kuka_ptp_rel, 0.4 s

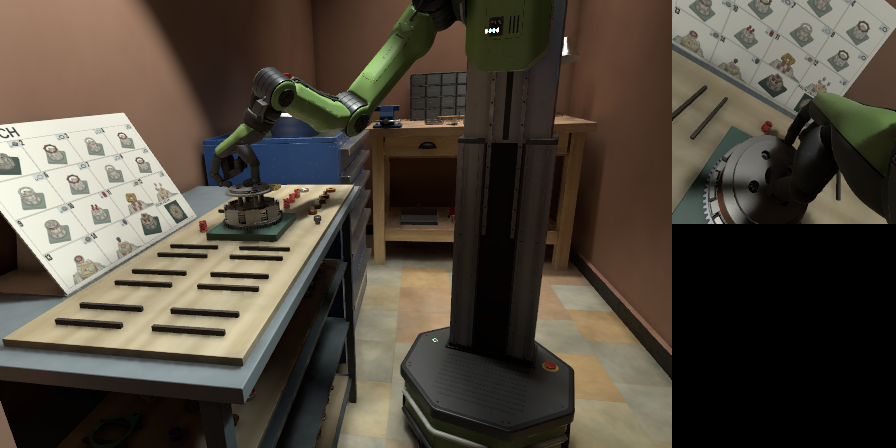R joints 24 32 85 -95 67, 537 -460 923, 4 8 -100, 25 -97 -6, 15, tips 18 25 108, 19 65 107, 6 45 62, -11 44 56. Torso joints 761. Base. Camera 1214 144 1121, -83 -46 -31, -47 88 -5

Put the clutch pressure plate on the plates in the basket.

PTP_REL {A1 -0.12, A2 -0.10, A3 -0.01, A4 0.12, A5 0.08}
GRIP(0.6)
